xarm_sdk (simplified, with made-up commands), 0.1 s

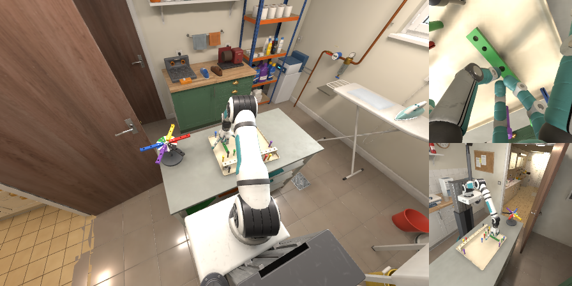R 642 -200 57, 0 0 -100, 100 -8 0, 9, tips 0 -12 146, 113 -37 129, 8 10 146, -8 10 147, -113 -37 129. Base. Camera 14 156 933, 58 -24 -78, -39 -92 0
arm.set_servo_cartesian([642.1, -199.8, 56.9, -179.9, -0.2, 85.5])
arm.set_gripper_position(47)
arm.move_thumb(0.0, -12.1, 146.2)
arm.move_index(113.2, -37.0, 128.6)
arm.move_middle(7.7, 9.7, 146.4)
arm.move_ring(-7.8, 9.9, 147.1)
arm.move_little(-112.6, -36.7, 129.0)
base.move(0.0, 0.0, 0.0)

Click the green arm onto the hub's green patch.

arm.set_servo_cartesian([641.0, -199.9, 41.0, -179.8, -0.2, 85.9])
arm.set_gripper_position(44)
arm.move_thumb(0.0, -12.0, 146.2)
arm.move_index(112.3, -36.6, 129.0)
arm.move_middle(7.4, 10.0, 146.6)
arm.move_ring(-7.4, 9.9, 147.0)
arm.move_little(-112.2, -36.4, 129.8)
